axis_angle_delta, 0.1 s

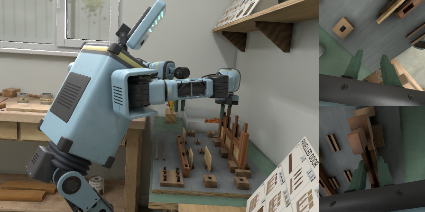R 646 -178 179, 0 0 -100, 82 -57 0, 21. L 530 64 182, 0 0 -100, -100 -1 0, 35. Base. Camera -529 -1208 504, 58 80 -18, 82 -57 6

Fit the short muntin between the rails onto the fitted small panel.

right position: 0.0 0.0 -2.6; gripper: 0.0
left position: 0.0 0.0 0.0
base: 0.0 0.0 0.0
